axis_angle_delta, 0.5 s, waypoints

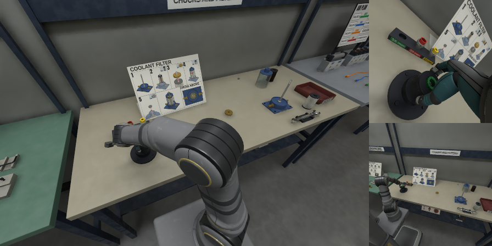R 459 164 70, 0 0 -100, 92 -38 0, 54, tips 13 5 105, 20 72 105, 5 72 106. Base. Camera 15 130 608, 65 -26 -71, -37 -93 0

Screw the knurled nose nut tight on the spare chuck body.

position: 0.0 0.0 0.1; rotation: 0.00 0.00 -1.00 28.1; gripper: 3.7; thumb: 0.2 2.6 -0.4; index: -0.1 -1.3 -0.1; middle: 0.0 -1.2 -0.3
base: 0.0 0.0 0.0
